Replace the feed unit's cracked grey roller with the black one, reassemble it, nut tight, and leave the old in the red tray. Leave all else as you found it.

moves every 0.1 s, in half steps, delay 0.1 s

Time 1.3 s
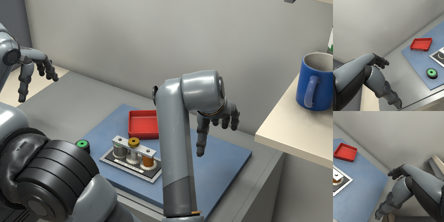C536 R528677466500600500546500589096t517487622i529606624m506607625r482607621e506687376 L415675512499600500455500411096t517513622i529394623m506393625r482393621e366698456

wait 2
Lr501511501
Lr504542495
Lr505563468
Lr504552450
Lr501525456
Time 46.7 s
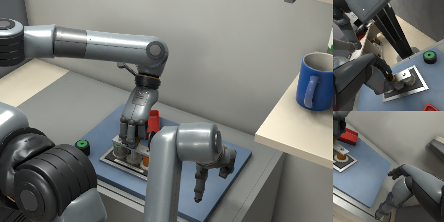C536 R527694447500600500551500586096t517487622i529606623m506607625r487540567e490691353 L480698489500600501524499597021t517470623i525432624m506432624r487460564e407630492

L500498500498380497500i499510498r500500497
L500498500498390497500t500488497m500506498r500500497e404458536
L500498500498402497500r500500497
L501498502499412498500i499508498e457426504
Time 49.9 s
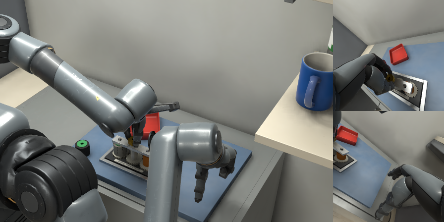C536 R527694447500600500552500586096t517487622i529606623m506607625r487540567e490692353 L480697488500600500532500405020t516471623i525434624m506434624r486457556e405630494

L498498501500554500500t500501500i500498500m500498500
L498500501500580500500t500501500i500498500m500497500e446470531
L498500501500602500500t500501500i500498500
L498500501500614500500e412462537
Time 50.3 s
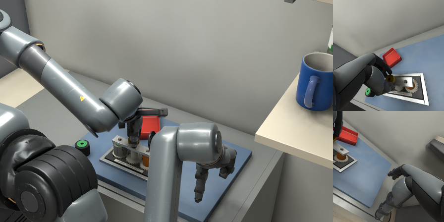C536 R527694447500600500552500586096t517487622i529606623m506607625r487540567e490692353 L480697488500600500494500400025t517474623i525432624m506432624r486457556e398627498

Re499500498 L496502501500618500500t499500499
L496502501500618500500e415470521
L498502501498618501500
L501496502497604499500
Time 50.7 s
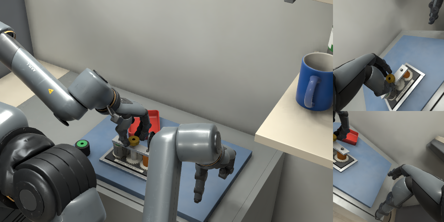C536 R527695447500600500551500586096t517487622i529606623m506607625r487540567e490691353 L480698488499600501420500440027t516475623i526431624m506431624r486457556e380620504

L501496502499574498500r500501502e488460496
L499498503499550498500t500501501i500499500m500499500r500502506
L500498500499542498500t501502501r500503506
L500498500500540500500r500502507
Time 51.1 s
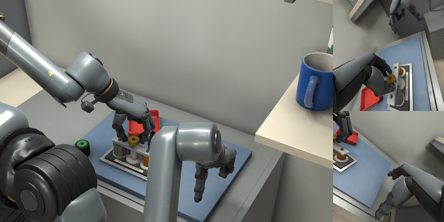C536 R527694447500600500551500586096t517487622i529606623m506607625r487540567e490691353 L480698488500600501400500496028t516475623i526431624m506431624r487458558e375611504

L501498502500538500500r500501505
L502498506500538500500e524478489
L501500502500540500500r500500502
L499502498501542502500
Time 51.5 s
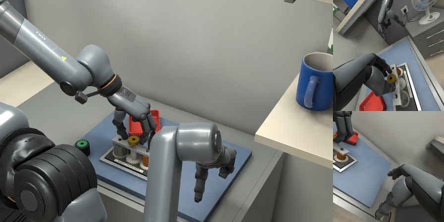C536 R527694447500600500552500586096t517487622i529606623m506607625r487540567e490691353 L480697489500600501403500526030t517477623i526430625m506430624r487460566e381603501

L496502501501544502500
L497500499500544500500e499556510
L502500499500550500500
L503500501501576502500e541566497
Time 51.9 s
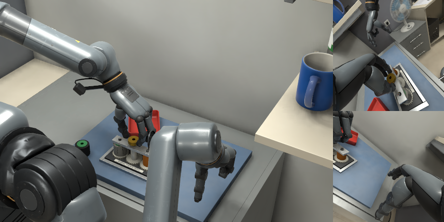C536 R527694447500600500552500586096t517487622i529606623m506607625r487540567e490691353 L480698489500600500417500555030t517477623i526430625m506430624r487460567e379616504

L501502502501602502500
L501502502501614502500e593546467
L502502499501618502500
L502500499503618501500e616516437
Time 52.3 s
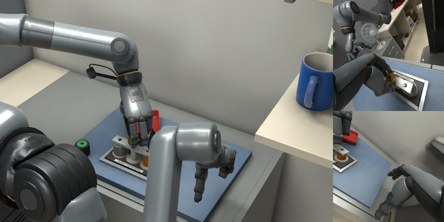C536 R527694447500600500552500586096t517487622i529606623m506607625r487540567e490691353 L480698489501600500471500596030t517477623i526429625m506430624r487460567e392629501

L500500500503614501500
L501498502504594502500
L500500500504568502500
L499500503504536502500
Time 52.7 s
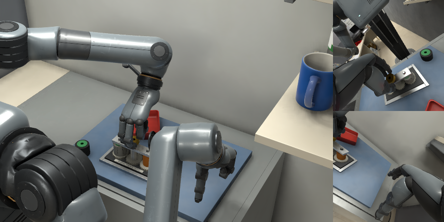C536 R527694447500600500552500586096t517487622i529606623m506607625r487540567e490691353 L480698489501600499550501587030t517477623i526429625m506430624r487460567e413632487

L499500503504512502500
hold
hold
hold
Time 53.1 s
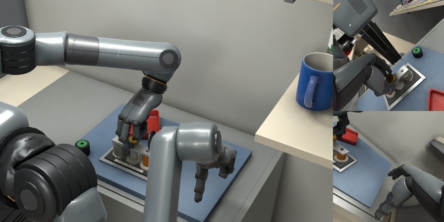C536 R527694447500600500552500586096t517487622i529606623m506607625r487540567e490691353 L480698489500600500563500577030t517477623i526429625m506430624r487460567e417632484

hold
hold
L498502501
hold
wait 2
